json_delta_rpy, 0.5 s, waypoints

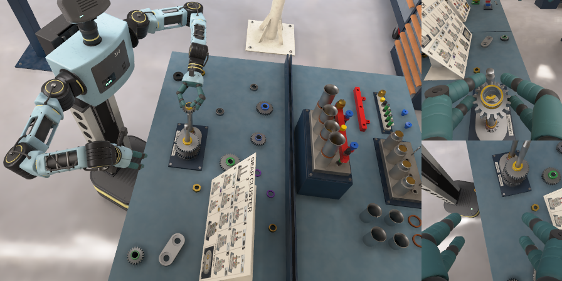R 421 -289 1165, -10 50 -86, 98 19 0, 79, tips 19 -48 131, 19 48 131, -19 48 131, -19 -48 131. L 451 43 1114, 29 -82 -50, -94 -34 0, 18, tips 19 19 129, 19 -15 128, -19 -31 131, -19 32 131. Base. Camera 908 -653 2113, -25 49 -83, 87 49 3

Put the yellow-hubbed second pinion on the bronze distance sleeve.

{"right": {"position": {"x": -0.3, "y": -0.2, "z": 0.0}, "thumb": {"thumb_x": 0.0, "thumb_y": -0.2, "thumb_z": 0.0}, "index": {"index_x": 0.0, "index_y": 0.3, "index_z": 0.0}, "middle": {"middle_x": 0.0, "middle_y": 0.3, "middle_z": 0.0}, "ring": {"ring_x": 0.0, "ring_y": -0.3, "ring_z": 0.0}}, "left": {"position": {"x": -0.1, "y": 3.0, "z": -89.2}, "rotation": {"roll": 0.3, "pitch": 0.5, "yaw": 0.0}, "thumb": {"thumb_x": 0.0, "thumb_y": -0.1, "thumb_z": 0.0}, "index": {"index_x": 0.0, "index_y": 0.9, "index_z": -0.5}, "middle": {"middle_x": 0.0, "middle_y": 16.6, "middle_z": -3.8}, "ring": {"ring_x": 0.0, "ring_y": -17.0, "ring_z": -3.3}}, "base": {"forward": -0.1, "left": -0.1, "turn_left": 0.0}}
